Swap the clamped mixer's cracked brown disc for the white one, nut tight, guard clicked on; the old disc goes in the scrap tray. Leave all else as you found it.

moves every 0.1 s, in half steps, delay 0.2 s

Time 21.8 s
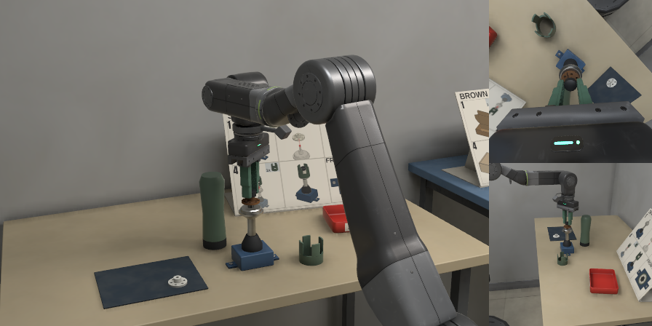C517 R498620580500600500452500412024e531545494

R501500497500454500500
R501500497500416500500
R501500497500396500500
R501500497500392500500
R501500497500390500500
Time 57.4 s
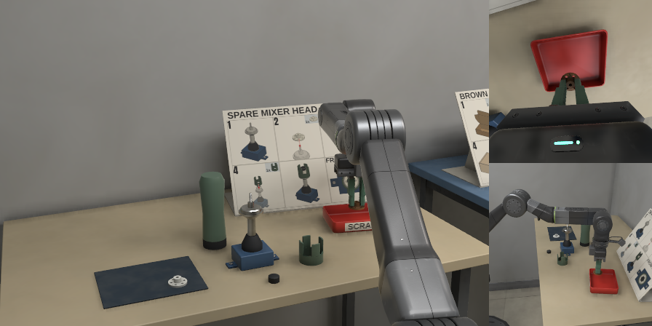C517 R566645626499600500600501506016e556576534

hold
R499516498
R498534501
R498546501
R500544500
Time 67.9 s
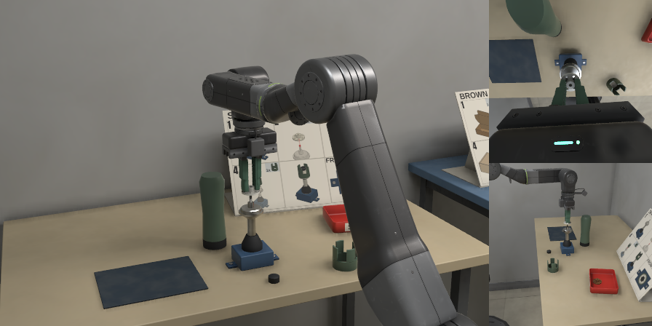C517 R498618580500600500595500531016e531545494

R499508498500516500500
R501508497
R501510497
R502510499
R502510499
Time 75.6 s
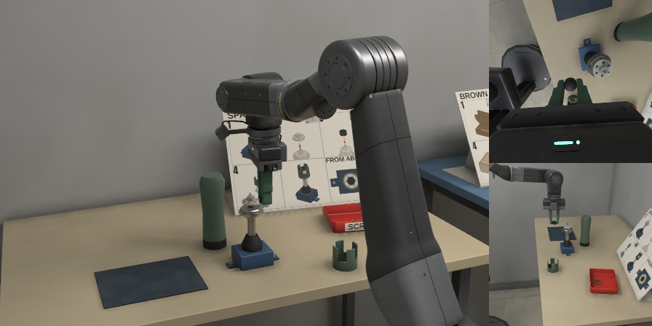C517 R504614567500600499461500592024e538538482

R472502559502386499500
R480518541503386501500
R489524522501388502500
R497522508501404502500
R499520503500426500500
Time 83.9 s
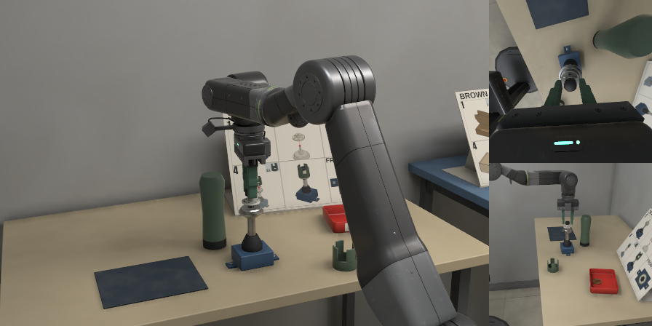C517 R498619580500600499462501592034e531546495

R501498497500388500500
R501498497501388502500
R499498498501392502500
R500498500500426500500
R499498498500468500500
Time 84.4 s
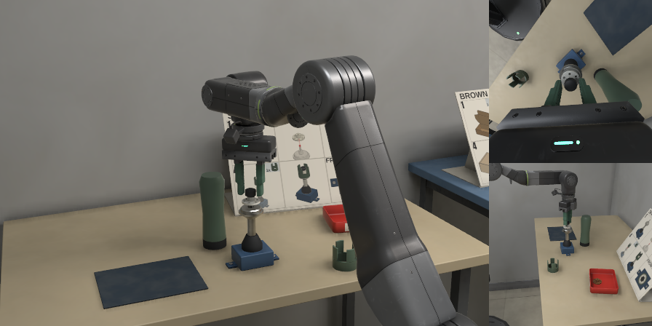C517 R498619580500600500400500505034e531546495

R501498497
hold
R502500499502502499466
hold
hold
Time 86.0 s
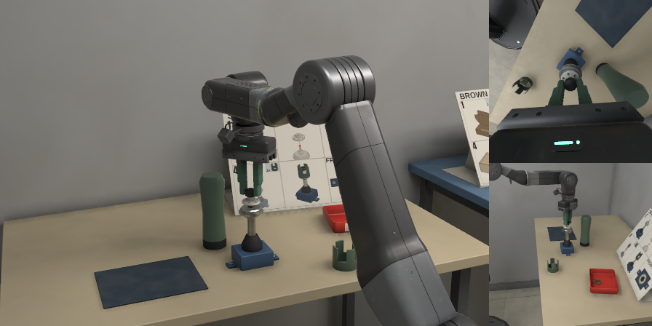C517 R498619580501600500424501565024e531546495

R499498498500612500500
R499498498501610502500
R499498498500610500500
R499498498500612500500
R500498500502612499500
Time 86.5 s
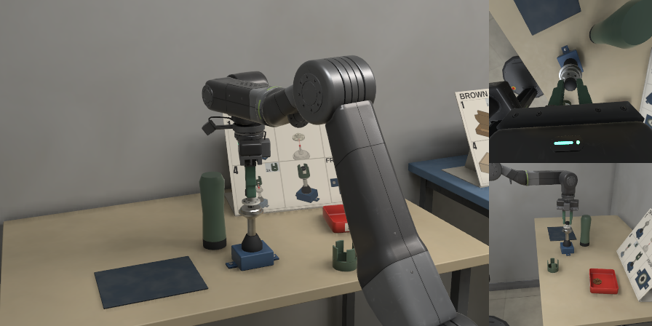C517 R498619580500600499527501596024e531546495

R500498500500612500500
R500498500500612500500
R500498500502612499500
R500498500502612499500
R500498500502612499500
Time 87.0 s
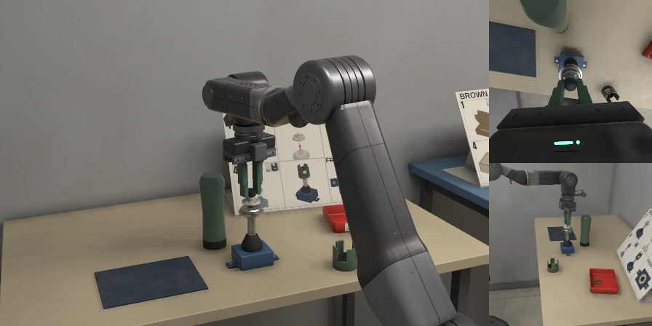C517 R498619580500600499593500536024e531546495

R500498500502612499500
R500498500502612499500
R503498501500612500500
R503498501500612500500
R502498499500612500500
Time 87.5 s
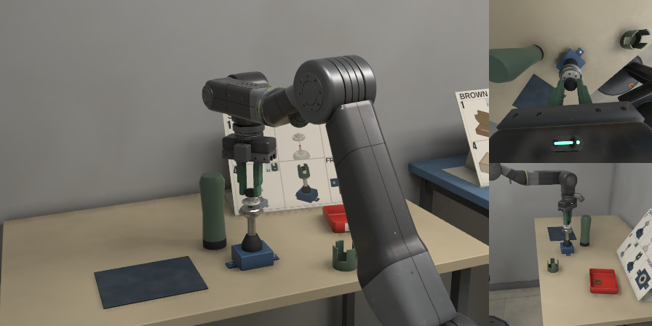C517 R498620580500600500579500439024e531546494

R502498499499612498500
R502498499499612498500
R502498499500612500500
R502498499500608500500
R502498499500574500500
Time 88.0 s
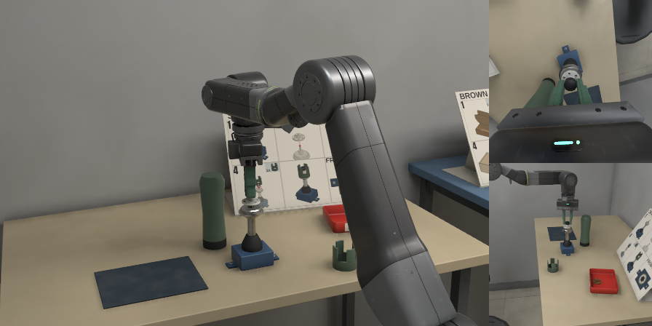C517 R498620580500600500477500403024e531546494

R504498499500530500500
R504498499500506500500
hold
R502498499500500500510
hold
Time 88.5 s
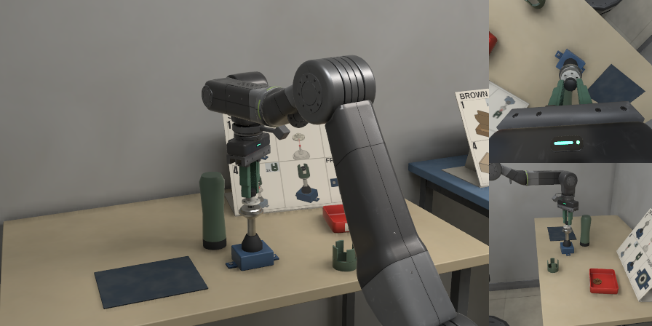C517 R498620580500600500446500416024e531546494

hold
hold
R501500497500496500500
R501500497500462500500
R501498497500418500500
R501498497500394500500
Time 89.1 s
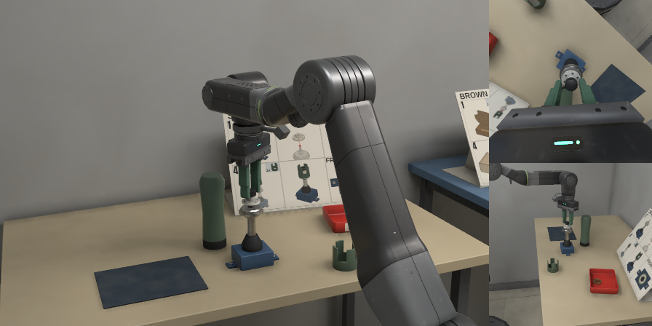C517 R498620580500600500450500414034e531546495

R501498497500390500500
R501498497500388500500
R501498497500388500500
R501500497500388500500
R499500498500390500500
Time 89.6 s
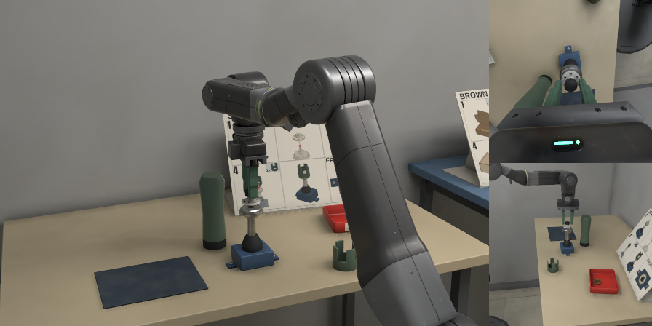C517 R498619580500600500543500410034e531546494

R499498498500390500500
R501498497500388500500
R501498497500388500500
R501498497500388500500
R501498497500388500500
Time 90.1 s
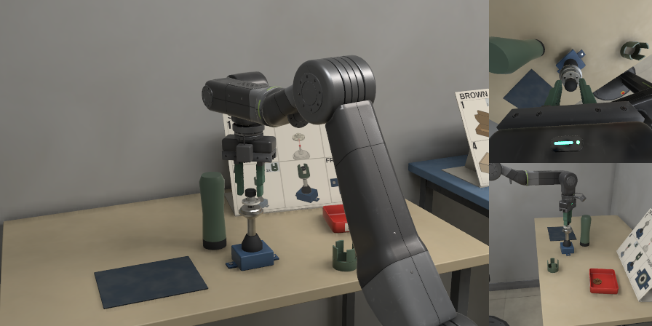C517 R498620580500600500600500490034e531546494

R502500499500388500500
R502500499500388500500
R499498498500388500500
R499498498500390500500
R501498497500390500500
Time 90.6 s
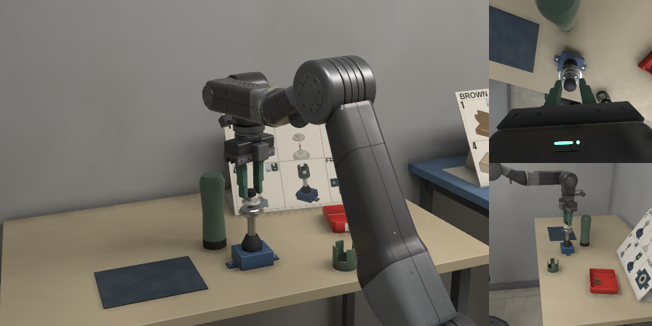C517 R498620580500600499550500586034e531546495

R502498499500388500500
R501498497501388502500
R499500498501388502500
R501498497502388499500
R502498499502388499500
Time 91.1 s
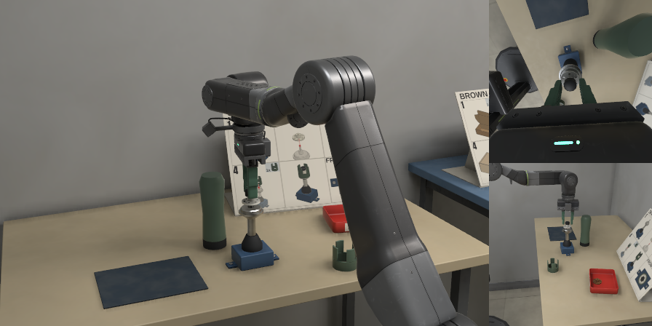C517 R498620580500600499452500588034e531546495

R501498497500390500500
R501498497500390500500
R499498498500392500500
R499498498500424500500
R502500499500468500500
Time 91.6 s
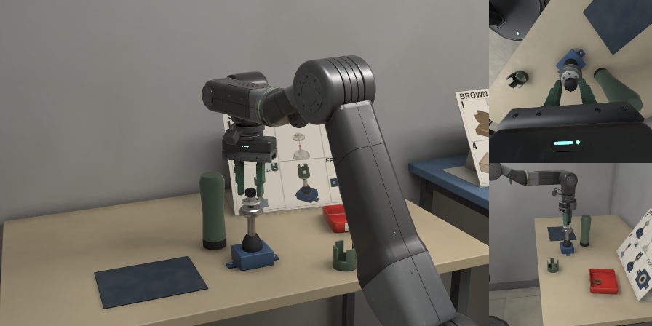C517 R498620580500600500401500515034e531546495

hold
hold
R499498498500500500466
hold
hold
hold
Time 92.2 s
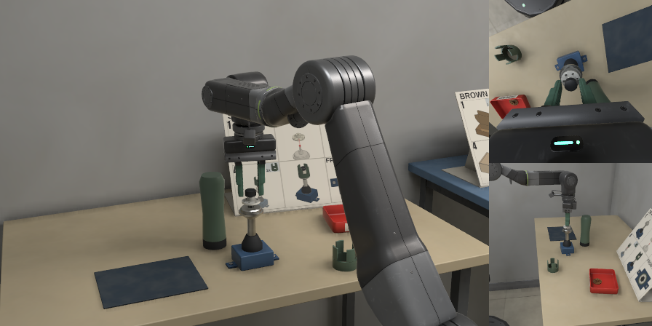C517 R498620580501600500400501491034e531546495

hold
hold
R501498497501504502500
R501498497500538500500
R501498497500582500500
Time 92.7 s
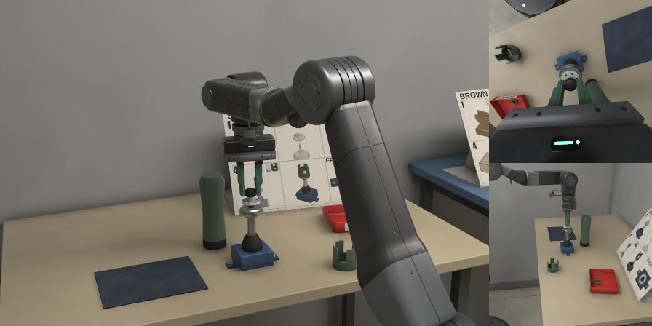C517 R498620580500600500400500492024e531546495

R501498497500606500500
R501498497500610500500
R501498497500610500500
R501498497500612500500
R499498498500612500500
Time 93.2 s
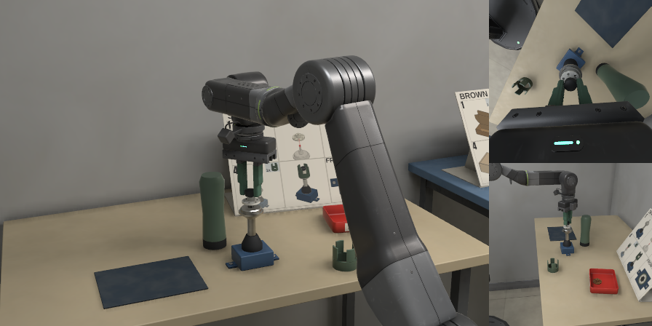C517 R498620580500600500424500565024e531546495

R499498498500612500500
R499498498500612500500
R499498498500612500500
R499498498500612500500
R500498500500612500500
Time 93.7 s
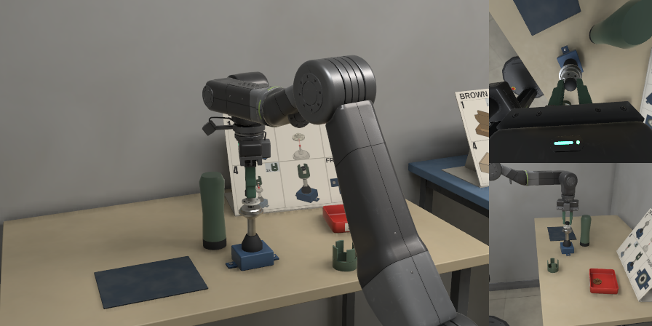C517 R498620580500600500517500598024e531546495

R500498500500610500500
R500498500500610500500
R500498500500612500500
R500498500500612500500
R500498500500612500500
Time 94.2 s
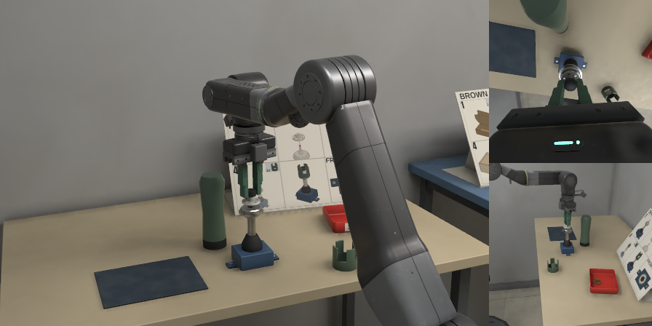C517 R498620580500600500596500526024e531546494

R500498500500612500500
R500498500500612500500
R502498499500612500500
R502498499500612500500
R502498499500612500500
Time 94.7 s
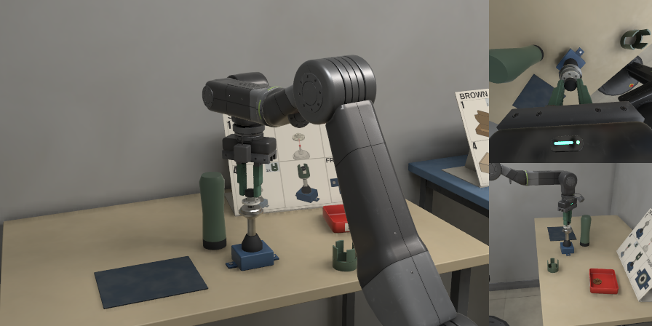C517 R498620580500600500579500438024e531545494

R502498499500612500500
R502498499500612500500
R502496499500612500500
R502496499500608500500
R502496499500574500500
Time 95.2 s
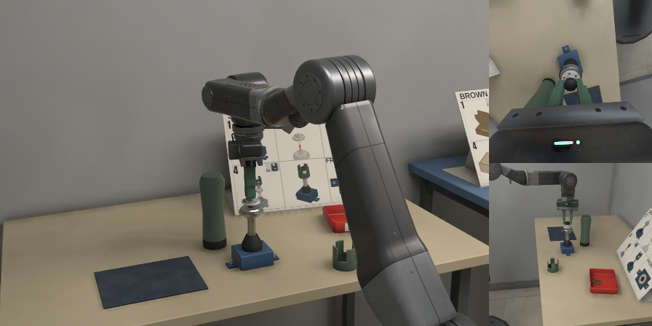C517 R498620580500600500477500403024e531545494

R502496499500532500500
hold
hold
R502496499500498500510
hold
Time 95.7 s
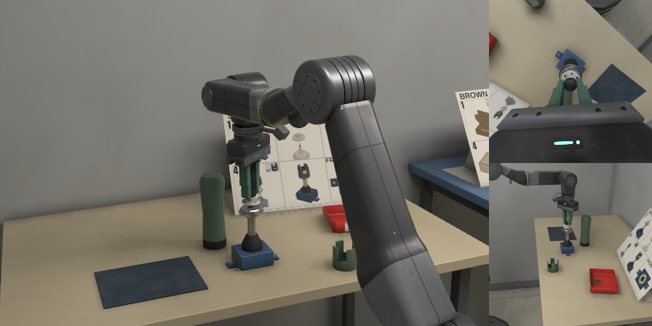C517 R498620580500600500446500416024e531546494

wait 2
R501498497
hold
R501500497500496500500
R501498497500464500500
R501498497500420500500
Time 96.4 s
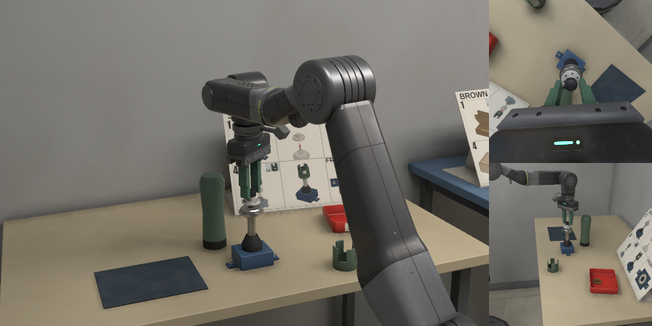C517 R498620580500600500447500415034e531546494

R501498497500394500500
R501500497500388500500
R501500497500388500500
R501498497500390500500
R499498498500390500500
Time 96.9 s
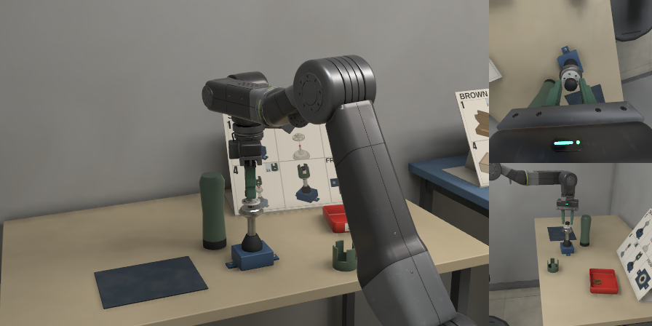C517 R498620580500600500533500406034e531545494

R500498500500388500500
R502498499500388500500
R501498497500388500500
R501498497500388500500
R501500497500388500500
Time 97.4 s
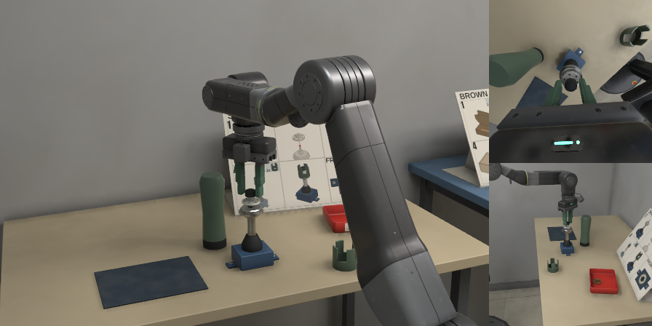C517 R498620580500600500598500480034e531545494

R501500497500388500500
R499498498500388500500
R499498498500390500500
R502498499502390499500
R502498499502388499500
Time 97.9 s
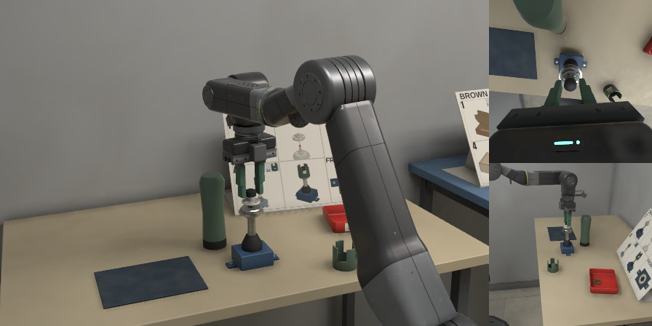C517 R498620580500600499575501567034e531546495

R501498497500388500500
R499500498500388500500
R501498497500388500500
R501498497500388500500
R501498497500390500500
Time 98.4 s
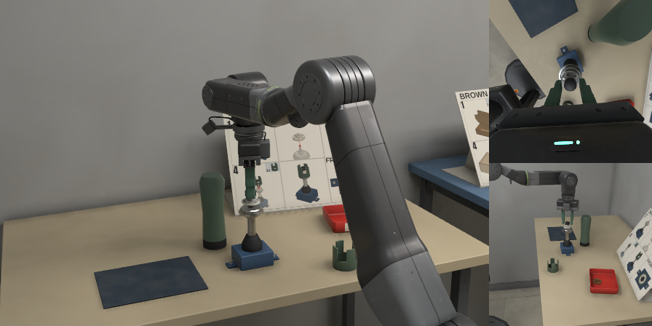C517 R498620580500600500481500598034e531546495

R499498498500390500500
R499498498500388500500
R502498499501388502500
R502498499501392502500
R501498497500426500500
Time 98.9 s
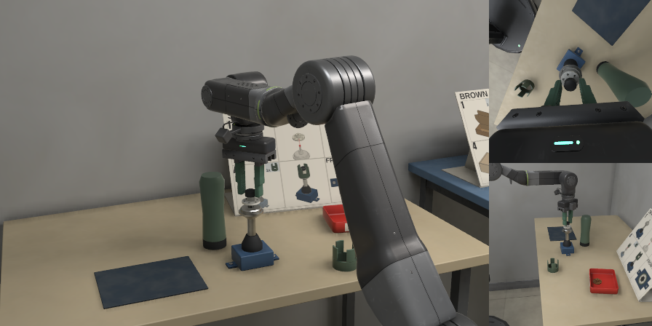C517 R498620580500600499406501535034e531546495

R499500498500468500500
hold
hold
R501498497502502499466
hold
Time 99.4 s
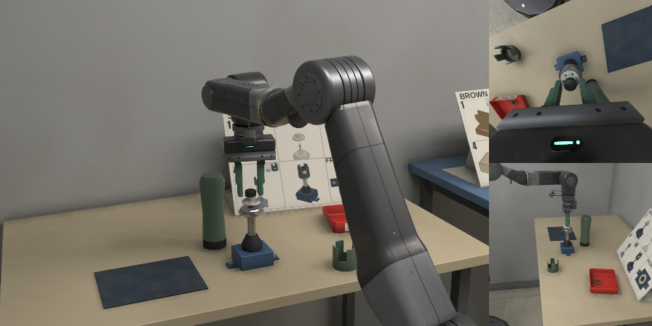C517 R498620580500600500400500491034e531546495

R501498497500500500500
hold
hold
hold
R501498497500502500500
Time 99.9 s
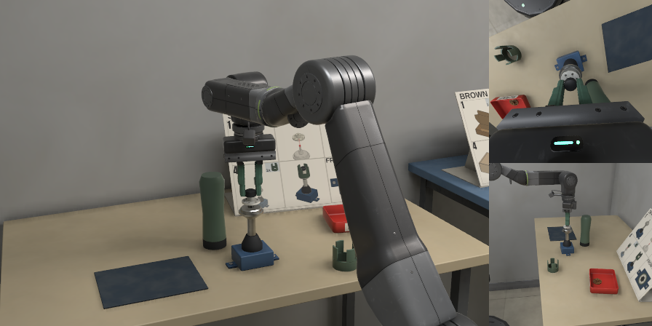C517 R498620580500600500400500492024e531546495

R501498497500536500500
R501498497500582500500
R501498497500606500500
R501498497500610500500
R501498497500612500500
R501498497500612500500
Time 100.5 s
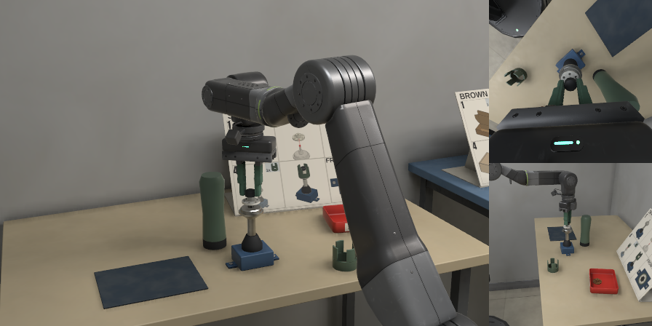C517 R498620580500600500418500557024e531546494

R501498497500612500500
R499498498500612500500
R499498498500612500500
R500498500500612500500
R500498500500612500500
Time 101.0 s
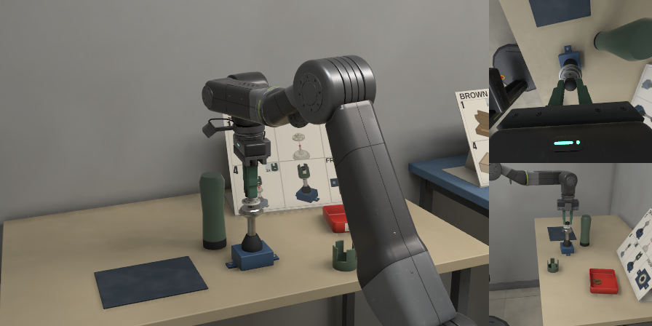C517 R498620580500600500507500600024e531546495

R500498500500610500500
R500498500500610500500
R500498500500612500500
R500498500500612500500
R500498500500612500500
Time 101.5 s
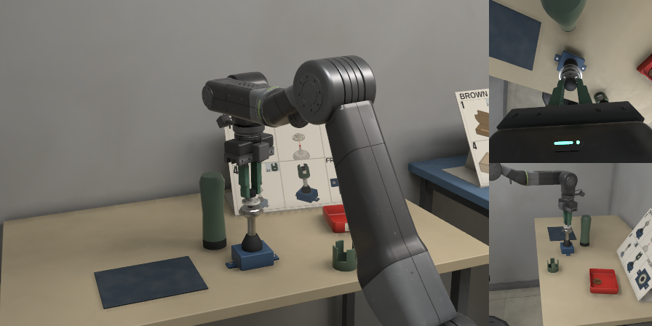C517 R498620580500600500589500545024e531546495

R500498500500612500500
R500498500502612499500
R502498499502612499500
R502498499500612500500
R502498499500612500500
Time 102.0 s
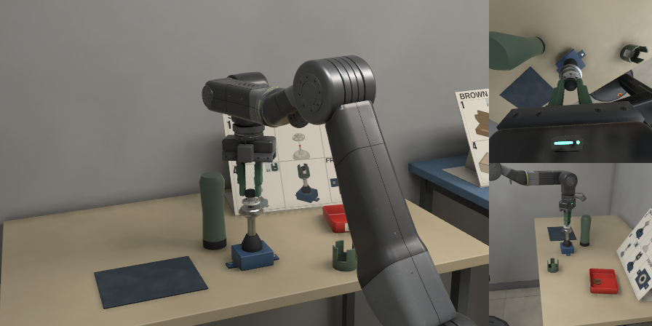C517 R498620580500600500585500447024e531546495

R502498499500612500500
R502498499500612500500
R502498499500612500500
R502498499500612500500
R502498499500608500500
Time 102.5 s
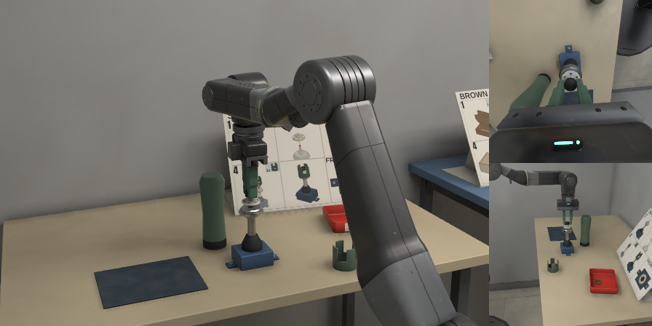C517 R498620580500600500508500400024e531545494

R502498499500574500500
R502496499500532500500
hold
hold
R502496499500498500510
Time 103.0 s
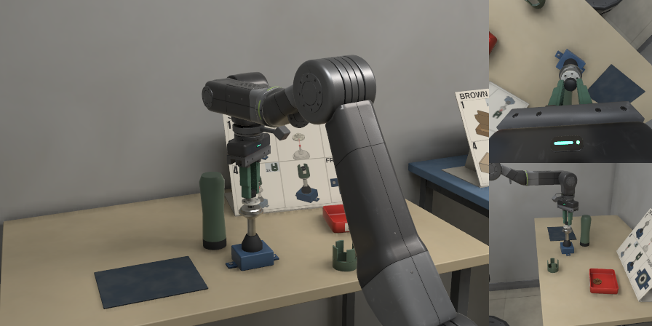C517 R498620580500600500446500416024e531545494

hold
hold
R501498497
R501500497500496500500
R501500497500464500500
R501498497500424500500
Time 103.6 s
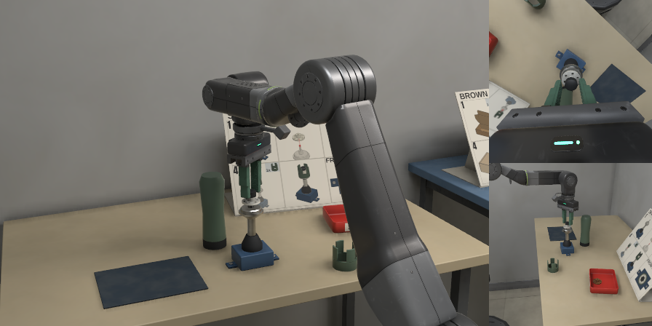C517 R498620580500600500447500415034e531545494

R501498497500400500500
R499498498500394500500
R499500498500394500500
R501500497500394500500
R501498497500394500500
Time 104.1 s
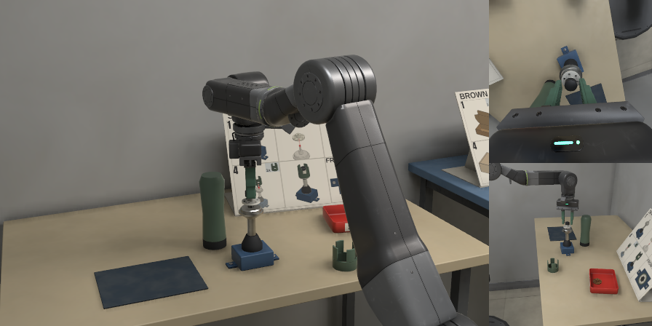C517 R498620580500600500520500402034e531546494

R501498497500394500500
R499498498500394500500
R501498497500396500500
R502498499500396500500
R502498499500394500500
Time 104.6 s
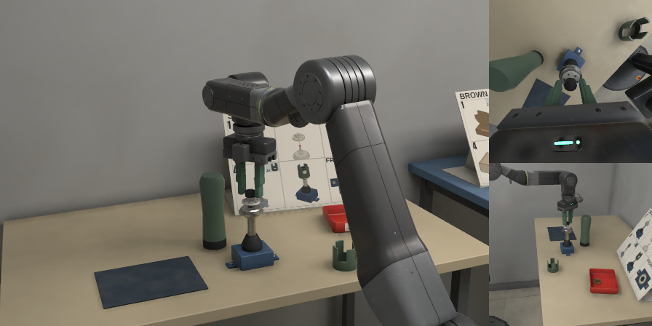C517 R498620580500600500592500461034e531546494

R499500498500394500500
R499498498502394499500
R501498497502394499500
R501498497500394500500
R501500497500394500500
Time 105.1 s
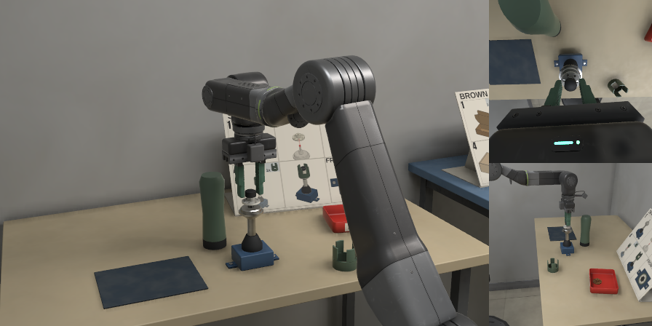C517 R498620580500600500584500555034e531546494

R502500499500394500500
R501498497500394500500
R501498497500394500500
R499498498500394500500
R499498498500394500500
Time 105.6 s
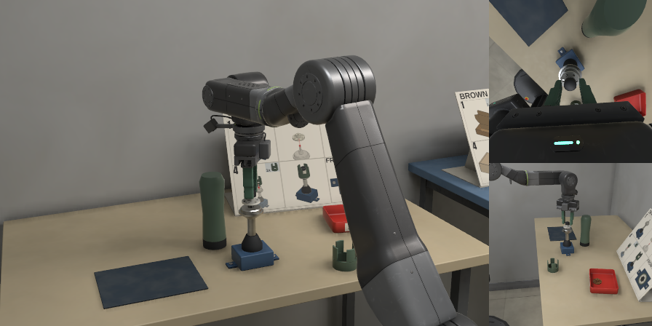C517 R498620580500600500491500600034e531546495

R501498497500394500500
R502498499500394500500
R502498499500394500500
R499500498501398502500
R501498497501430502500
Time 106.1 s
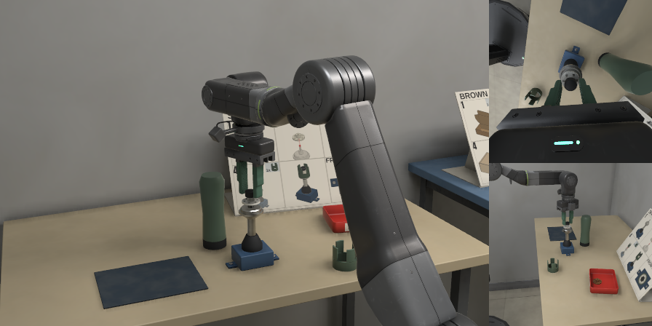C517 R498620580501600499412501548034e531546495

R501498497500470500500
hold
hold
R502498499502502499466
hold
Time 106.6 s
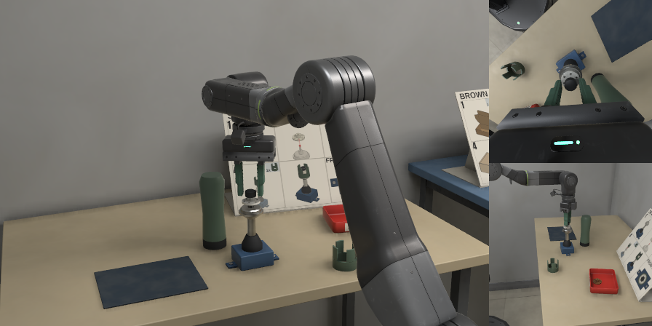C517 R498620580500600499402500518034e531546495

R499498498500500500500
hold
R501498497500502500500
R501498497500536500500
R501498497501578502500
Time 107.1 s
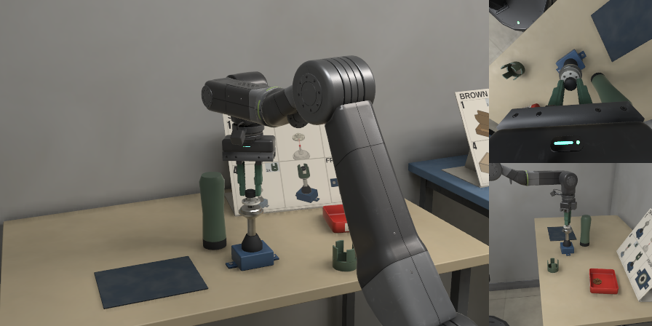C517 R498620580501600500402501519024e531546495

R501498497500600500500
R501498497500604500500
R499498498500606500500
R499498498500606500500
R499498498500606500500
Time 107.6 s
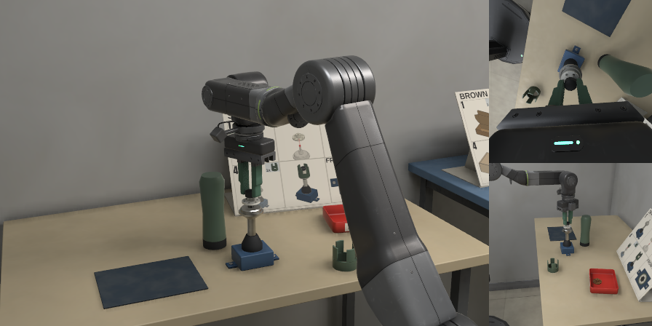C517 R498620580500600500450501587024e531546495

R499500498500606500500
R499500498500606500500
R499500498500606500500
R500500500500606500500
R500500500500606500500
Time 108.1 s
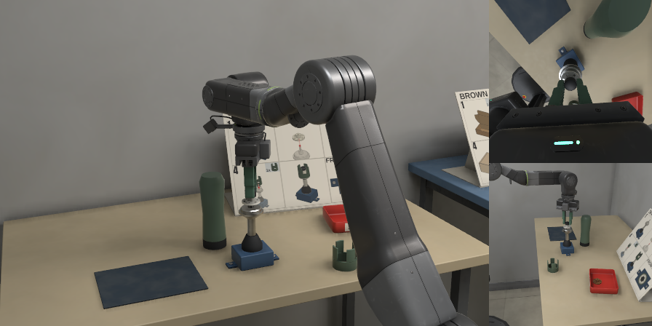C517 R498620580500600500544500590024e531546495

R500500500500606500500
R500500500500606500500
R500500500500606500500
R500500500500606500500
R500500500502606499500
